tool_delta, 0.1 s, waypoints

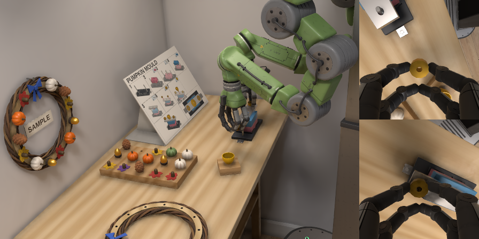R 204 723 1573, 0 100 0, 4 0 -100, 23, tips 18 -19 146, 18 20 146, -18 6 142, -18 -6 142. L 124 713 1350, 0 100 0, 60 0 -80, 24, tips 18 20 146, 18 -20 146, -18 -7 142, -18 6 142. Base. Camera 818, -4 44 90, 100 9 0

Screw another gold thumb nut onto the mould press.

R505486500500499613486t500517493i501476490m500491496r500509496 L499500500501501501486t500486495i500521492m500504498r500496498 B500500500
